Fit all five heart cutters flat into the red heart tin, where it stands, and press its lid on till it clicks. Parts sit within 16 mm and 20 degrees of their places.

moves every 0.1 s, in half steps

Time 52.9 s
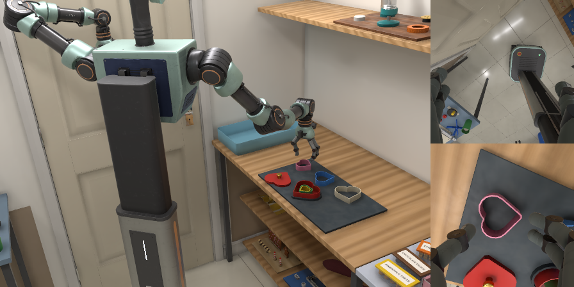C525 R584739706500600500575500434065t500458646i512541647m488540647e539665641 L379631720500600500595500468126t500575645i512426647m488426647e317557673

R496532501
R498540501
R500538500m500501500
R499526498
R499514498
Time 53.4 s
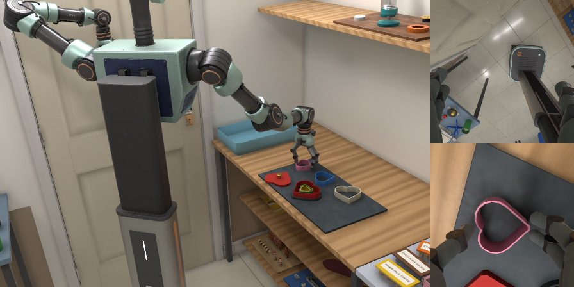C525 R583748706500600500576500435067t500457646i512542647m488541647e538664646 L379632721500600500595500468126t500575645i512426647m488426647e317557673

hold
hold
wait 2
Rt500508500i500492500m500492500
Rt500512500i500488500m500488500
Rt500512500i500488500m500488500
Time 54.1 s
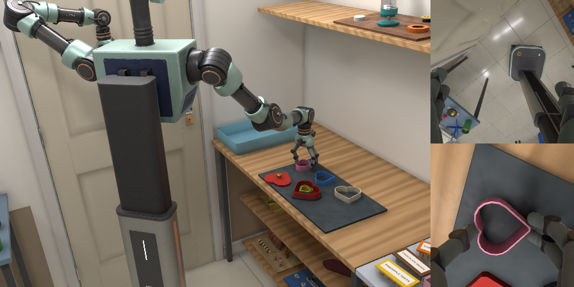C525 R584748706500600500576500435056t500463646i512536647m488536647e537664646 L379631721500600500595500468126t500575645i512426647m488426647e317557673

Rt500503499i500498499m500498499
Rt500505498i500497499m500497499
Rt500509498i500495499m500495499
R499494498m500494499
R499486498t500509499i500493499m500492499
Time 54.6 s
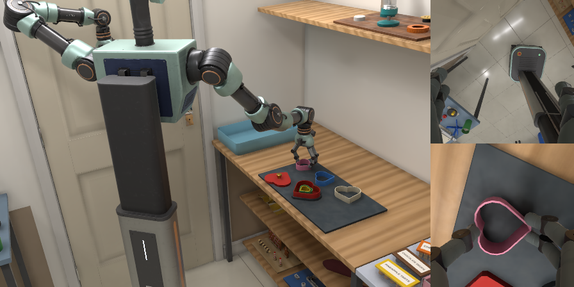C525 R583747706500600500576500435052t500465645i512535647m488535647e537664646 L379631721500600500595500468126t500575645i512426647m488426647e317557673

R499468496i500492499
R499448496500502500500
R496446484500514500500t500509498
R493458465500534500500
R490478441502558501500
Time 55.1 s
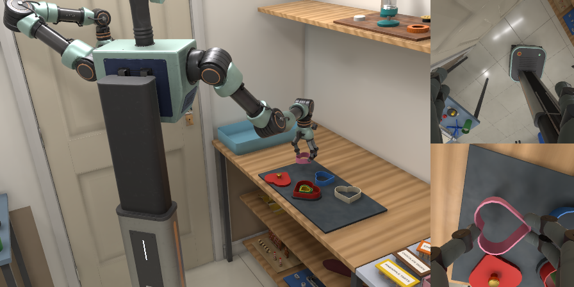C525 R583737701501600500563499423052t500465645i512534647m488534647e539667637 L379632721500600500595500468126t500575645i512426647m488426647e317557673

R487490421502580501500
R484498410501592502500
R482500408501596502500
R482500408501598502500
R482498408501596502500
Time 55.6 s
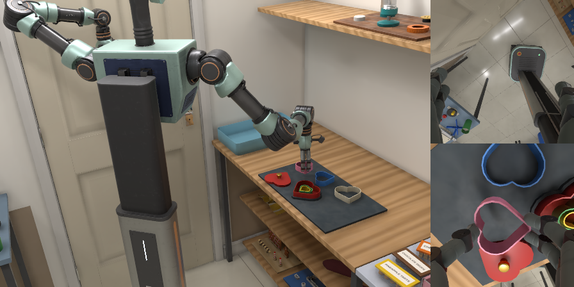C525 R579737678500600500484500401052t500465645i512534647m488534647e544665610 L379631720500600500595500468126t500575645i512426647m488426647e317557673

R483498406502598501500
R483502406500598500500
R482504410499596502500
R483508418501588502500
R488512432501572502500
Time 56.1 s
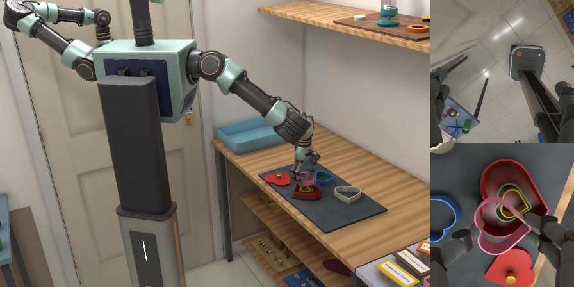C525 R575738655500600500416500446052t500465645i512534647m488534647e552648586 L379631720500600500595500468126t500575645i512426647m488426647e317557673

R491510458501546502500
R496504478499524502500
hold
hold
R499498498500500500500
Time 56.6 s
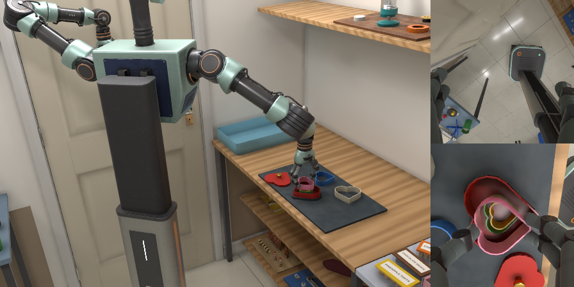C525 R574739651499600500408499460052t500465645i512534647m488534647e554643583 L379632721500600500595500468126t500575645i512426647m488426647e317557673

hold
hold
R501502496500498500500
R504506495498496501500
R504514495
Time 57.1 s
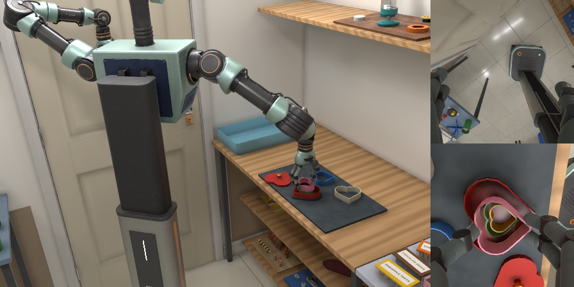C525 R575740650499600499409498458052t500465645i512534647m488534647e554644583 L379631720500600500595500468126t500575645i512426647m488426647e317557673

R503520497
R500516500500502500500
R498508499500506500500
hold
hold
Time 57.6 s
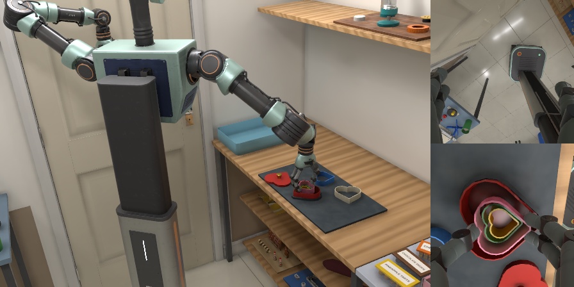C525 R575744650498600499408498461052t500465645i512534647m488534647e551649584 L379631720500600500595500468126t500575645i512426647m488426647e317557673

hold
Rt500505499i500496499m500496499
Rt500499500i500499500m500499500
R501496498t500499500i500502500m500502500
R499494498t500498500i500503500m500503500
R498490499t500497500i500504500m500504500
R498486499t500492500i500508500m500508500
R500474500500498500500t500485500i500515500m500515500
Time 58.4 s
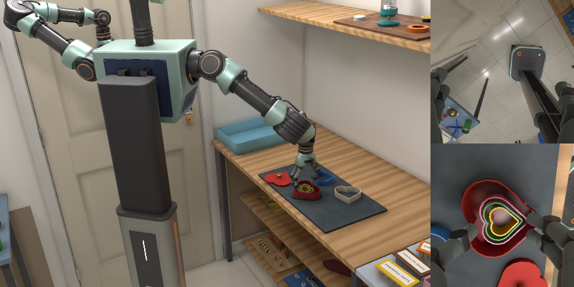C525 R575742650498600499408498461061t500460645i512539647m488539647e552647584 L379631720500600500595500468126t500575645i512426647m488426647e317557673

R502464501500492500500m500514500
R510468509500474500500t500491500i500509500m500509500
R521480521502452501500
R533490532502430501500
R537496539501418498500
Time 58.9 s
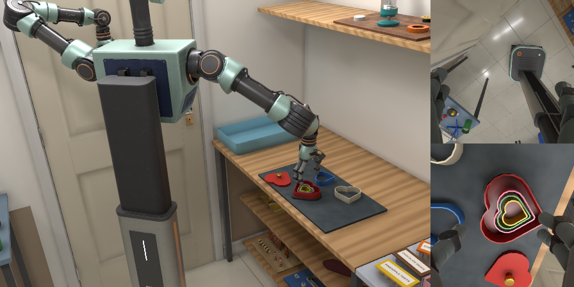C525 R579736654498600499426498433087t500447646i512552647m488552647e555644587 L379631720500600500595500468126t500575645i512426647m488426647e317557673

R540498542501410498500
R542498543501404498500
R542500543501404498500
R542500543501404498500
R540502542501406498500
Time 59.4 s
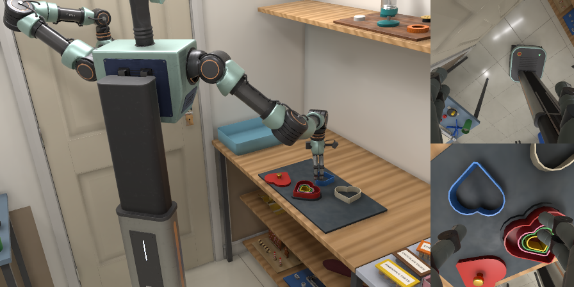C525 R590736666499600500502500400088t500447646i512552647m488552647e552656601 L379631721500600500595500468126t500575645i512426647m488426647e317557673

R539506540501410498500
R534510534501420498500
R523508521501446498500
R510504509501474498500
R502500501500490500500
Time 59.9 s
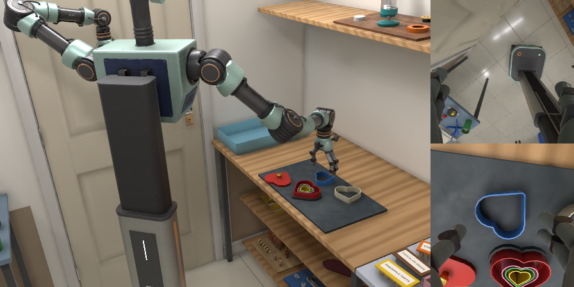C525 R598739674500600500557500418088t500447646i512552647m488552647e550660613 L379632721500600500595500468126t500575645i512426647m488426647e317557673

hold
hold
hold
R499506502
R501516504
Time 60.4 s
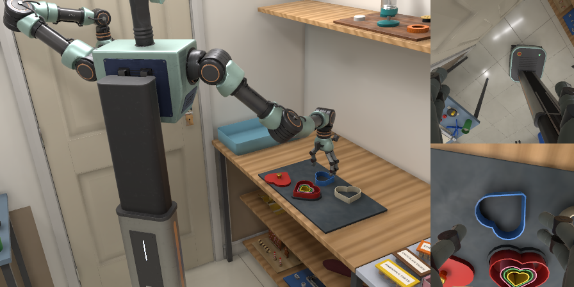C525 R598739674499600500558500418088t500447646i512552647m488552647e550660614 L379631720500600500595500468126t500575645i512426647m488426647e317557673

R501532502
R500542500
R499536498
R496522499
R499508498
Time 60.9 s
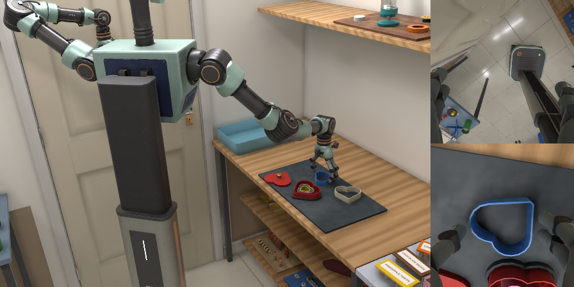C525 R598748675499600500558500418088t500447646i512552647m488552647e547663620 L379631721500600500595500468126t500575645i512426647m488426647e317557673

R499502498
hold
hold
Rt500507500i500496500m500497500
Rt500513500i500489500m500489500
Rt500512500i500488500
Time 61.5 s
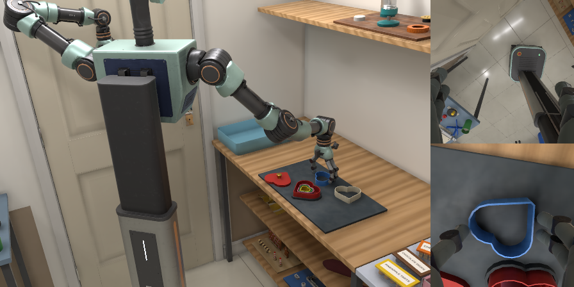C525 R598748675499600500558500418078t500453646i512548647m488548647e547663620 L379631720500600500595500468126t500575645i512426647m488426647e317557673

Rt500499500i500501500m500501500
Rt500499500i500499500m500501500
Rt500504500i500497500m500498500
R499496498t500508500i500493500m500493500
R499488498i500493500
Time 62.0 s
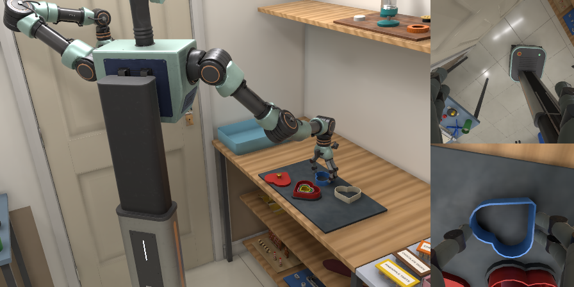C525 R598748675499600500558500418073t500455646i512545647m488545647e547663620 L379631720500600500595500468126t500575645i512426647m488426647e317557673

R499478498t500509499i500491499m500493499
R499458498501502498500m500493499
R497442497501508498500
R491448489500526500500
R484468483501548502500
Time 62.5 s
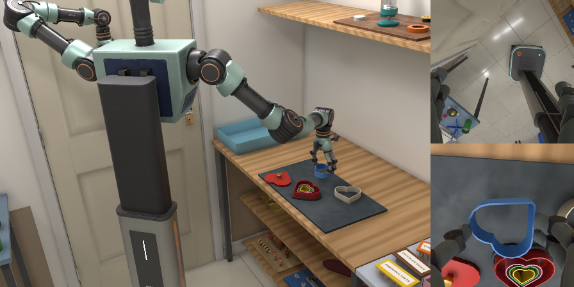C525 R597737674500600500547500412072t500454646i512544646m488544646e550660613 L379631720500600500595500468126t500575645i512426647m488426647e317557673

R478486475501572502500
R473494470502590501500
R470498465500598500500
R469498462500604500500
R469498464502604501500
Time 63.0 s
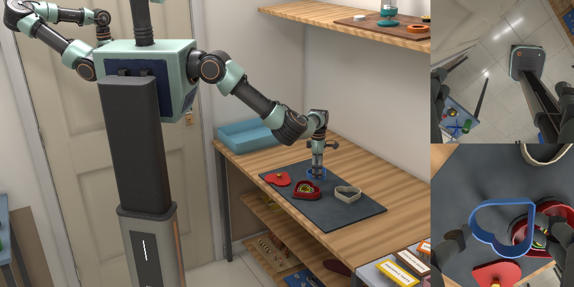C525 R590736665500600500465500406072t500454645i512544646m488544646e552656600 L379631720500600500595500468126t500575645i512426647m488426647e317557673

R469498464502602501500
R470498465501600502500
R470498467501598502500
R470500467499600502500
R469502464499602502500
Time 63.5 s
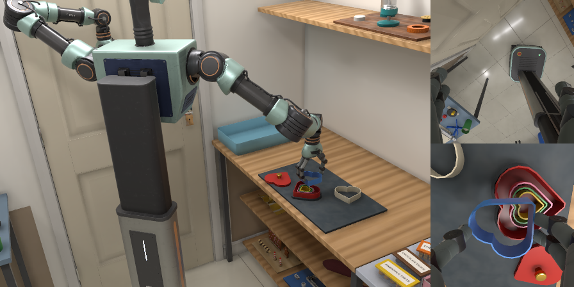C525 R582736656500600500404500471072t500454645i512544646m488544646e554648589 L379631720500600500595500468126t500575645i512426647m488426647e317557673

R470504465502600501500
R474508468502590501500
R478510475499574502500
R486508484499546502500
R492504492500524500500
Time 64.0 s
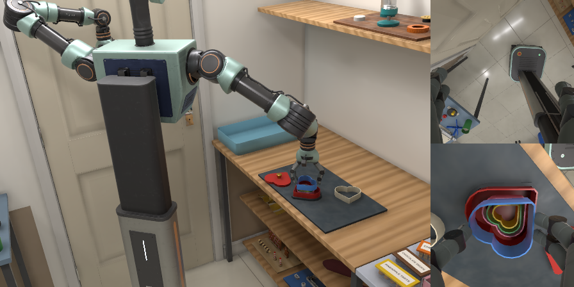C525 R577739650499600500406499534072t500454645i512544646m488544646e555642584 L379631720500600500595500468126t500575645i512426647m488426647e317557673

hold
hold
R497502497
R497506497
R497514497
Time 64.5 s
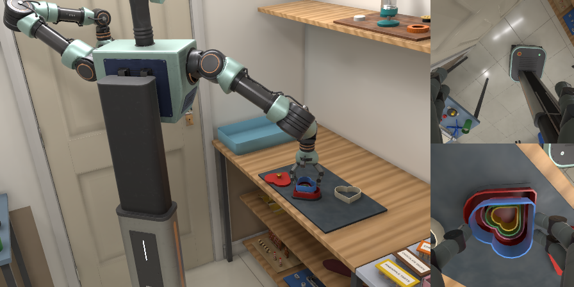C525 R576740650500600500407500536072t500454645i512544646m488544646e554643583 L379631720500600500595500468126t500575645i512426647m488426647e317557673

R499520498
R501518498
R500510500
hold
hold
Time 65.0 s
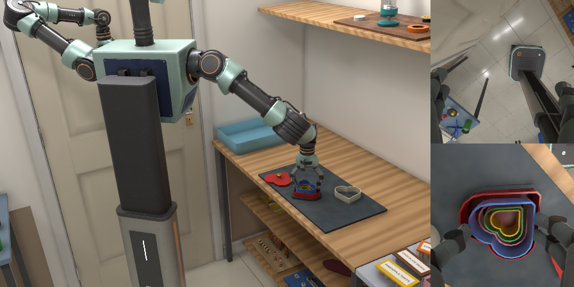C525 R576743650500600500407500536072t500454645i512544646m488544646e551648584 L379631720500600500595500468126t500575645i512426647m488426647e317557673

hold
Rt500505500i500496500m500497500
R499496498t500499500i500500501m500500501
Rt500498500i500502500m500502500
R499494498t500497500i500503500m500503500
R499492498t500497500i500504500m500504500
R499486498t500493500i500507500m500507500
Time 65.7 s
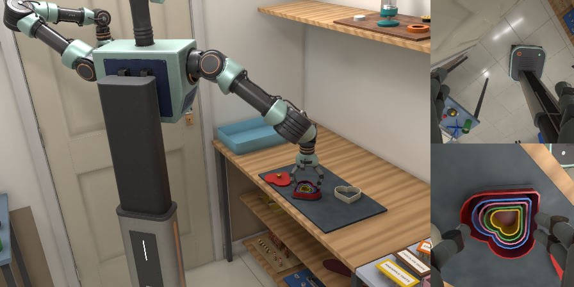C525 R576743650500600500407500536079t500451646i512547647m488547647e552646584 L379631720500600500595500468126t500575645i512426647m488426647e317557673

R501474498t500489500i500511500m500511500
R507464498500496500500
R526468495500482500500
R548480491500466500500
R573490483500448500500
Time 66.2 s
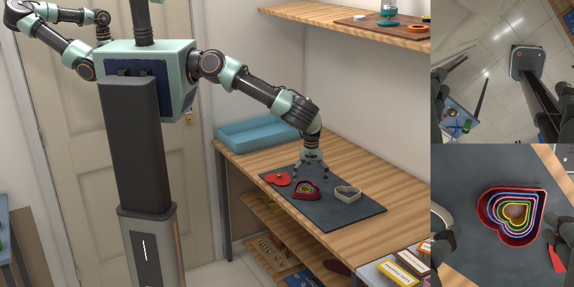C525 R582736649500600500403500523100t500441646i512558647m488558647e558637585 L379632720500600500595500468126t500575645i512426647m488426647e317557673

R593496480500436500500
R603498479500430500500
R602502479501430498500
R593504478501434498500
R586508481499440498500
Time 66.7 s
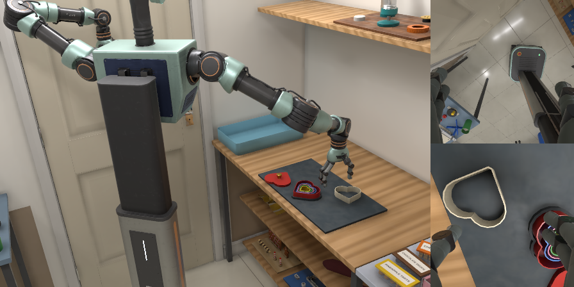C525 R608736644499600501406499465100t500441646i512558647m488558647e559642592 L379631720500600500595500468126t500575645i512426647m488426647e317557673

R565510485499452498500
R536508491499472498500
R514502494499486498500
R503498497
hold
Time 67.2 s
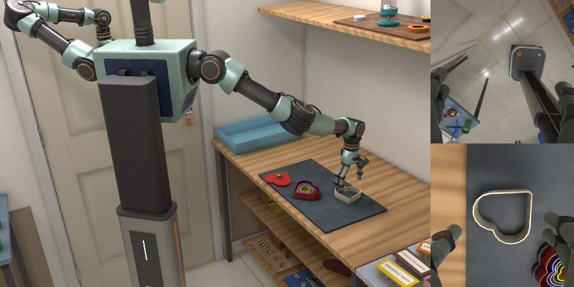C525 R617738642499600500418500443100t500441646i512558647m488558647e558647600 L379631721500600500595500468126t500575645i512426647m488426647e317557673

hold
hold
hold
R498506499
R496516499500502500500
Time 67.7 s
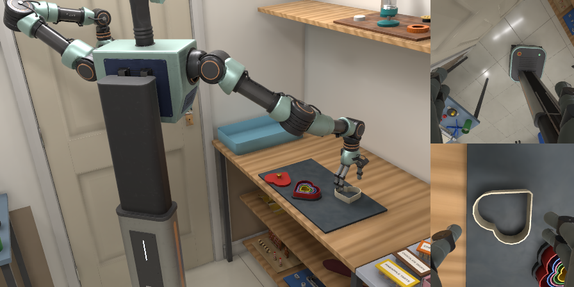C525 R617739642500600500418500443100t500441646i512558647m488558647e558647600 L379631720500600500595500468126t500575645i512426647m488426647e317557673

R499532498
R501542498
R498536499
R498522499
R499510498
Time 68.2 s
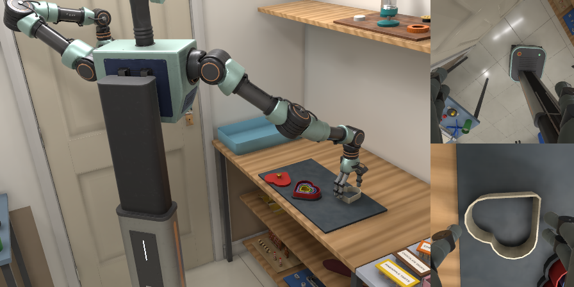C525 R617748642499600500417499444100t500441646i512558647m488558647e556653607 L379631721500600500595500468126t500575645i512426647m488426647e317557673

hold
hold
R499496498
Rt500506500i500497500m500497500
Rt500514500i500489500m500489500
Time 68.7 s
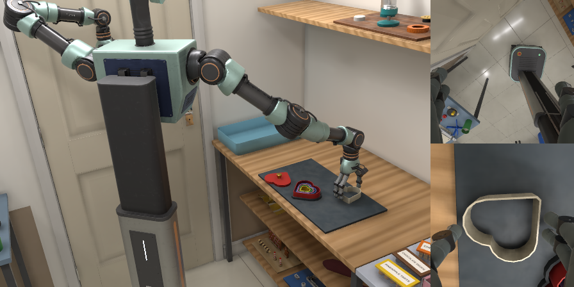C525 R617748642500600500417500444099t500442646i512558647m488558647e555653607 L379631720500600500595500468126t500575645i512426647m488426647e317557673

Rt500512500i500489500m500489500
Rt500506500i500497500m500497500
Rt500498500
Rt500502501i500498501m500498501
R499496498t500505501i500495501m500495501
R498488499
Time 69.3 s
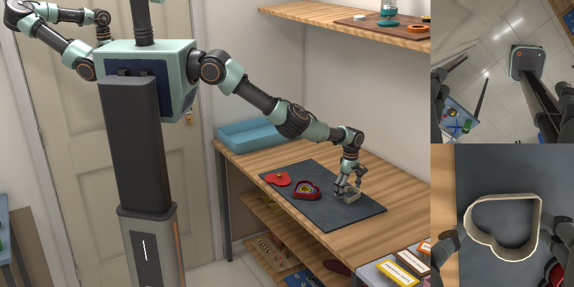C525 R617748642500600500417500444087t500448646i512552647m488552647e555653607 L379631720500600500595500468126t500575645i512426647m488426647e317557673

R498478499t500508500i500493500m500493500
R496458499500502500500
R490444499502506501500t500508500
R472450505502518501500t500509500
R449470511502534501500
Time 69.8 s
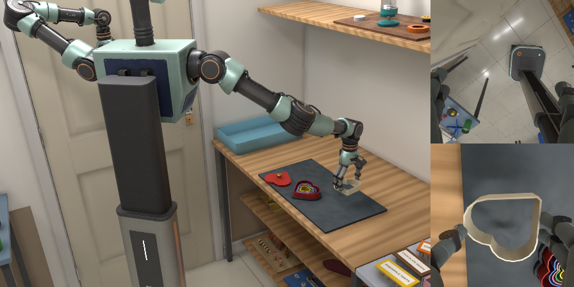C525 R615738642500600500414500449085t500448646i512551647m488551647e558646597 L379631720500600500595500468126t500575645i512426647m488426647e317557673

R425486514500550500500
R408494518499560502500
R397500521501568502500
R397502519502570501500
R401506518502568501500
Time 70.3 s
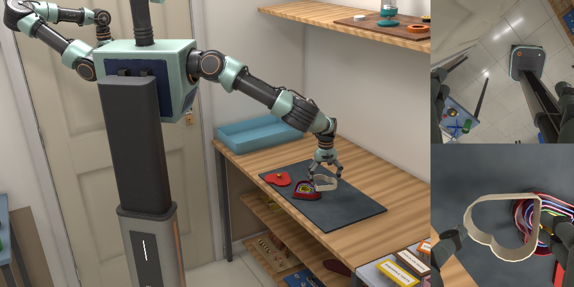C525 R591737647500600500400500501085t500449646i512551647m488551647e558638586 L379631721500600500595500468126t500575645i512426647m488426647e317557673

R412508517501562502500
R434510513501548502500
R461508506499530502500
R483502501
R494498500502504501500
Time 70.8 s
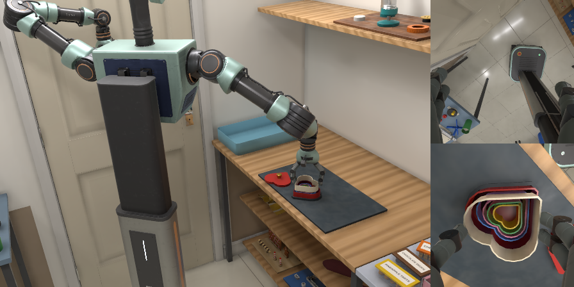C525 R577739650500600500407500536085t500449646i512551647m488551647e555643584 L379631720500600500595500468126t500575645i512426647m488426647e317557673

hold
R501500498500500500500
hold
R499498498
hold
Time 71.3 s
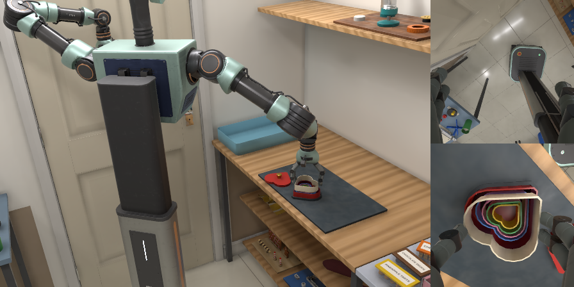C525 R577739650500600500407500536085t500449646i512551647m488551647e555643584 L379631720500600500595500468126t500575645i512426647m488426647e317557673

hold
R499500498
R499504496499500498500
R499510496
R499516496
